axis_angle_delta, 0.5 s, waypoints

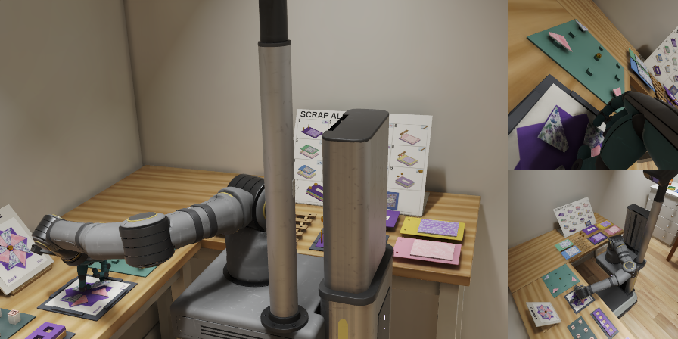R 459 56 9, 1 0 -100, -18 -98 0, 18, tips 14 17 91, 14 59 92, 5 37 55. Base. Camera -411 1059 734, 38 -86 -34, -92 -39 -5

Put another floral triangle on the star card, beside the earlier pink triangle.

position: 0.1 -0.1 -1.0; rotation: 0.05 -0.40 -0.91 2.1; gripper: 2.0; thumb: 0.0 -0.1 0.0; index: 0.0 0.2 0.0; middle: 0.0 0.0 0.0
base: 0.0 0.0 0.0
